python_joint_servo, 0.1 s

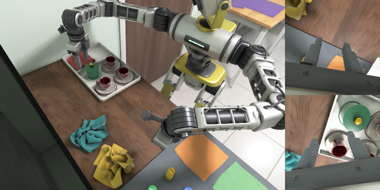R joints 92 71 -77 95 92 -104 91, 428 -400 163, 0 0 -100, -92 -39 0, 57. L joints 99 31 -94 76 115 -83 -39, 508 102 148, -10 -32 -94, -99 -9 13, 41. Torso joints 316. Base. Camera 813 236 750, -53 -38 -76, -63 78 5
right.servo_j([1.604, 1.238, -1.343, 1.658, 1.603, -1.823, 1.595])
right.gripper.move(0.057)
left.servo_j([1.731, 0.541, -1.643, 1.335, 2.001, -1.454, -0.675])
left.gripper.move(0.041)
torso.move(0.316)
base.move(0.000, 0.000, 0.000)

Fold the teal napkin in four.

right.servo_j([1.594, 1.128, -1.331, 1.643, 1.599, -1.826, 1.593])
right.gripper.move(0.052)
left.servo_j([1.762, 0.480, -1.681, 1.318, 1.966, -1.441, -0.502])
torso.move(0.317)
